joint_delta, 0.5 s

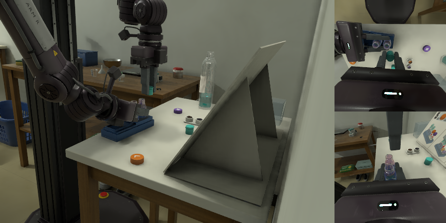R joints 27 30 -111 61 21 40 -144, 264 -5 48, 6 95 -31, 100 -7 0, 26. L joints -11 7 -50 98 38 -84 10, 280 13 113, 0 0 -100, 4 100 0, 22. Torso joints 931. Base. Camera 691 -599 289, -47 83 -31, 86 51 5

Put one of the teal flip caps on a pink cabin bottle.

R500499500499500500500474 L493484474475552524569478 B500500500
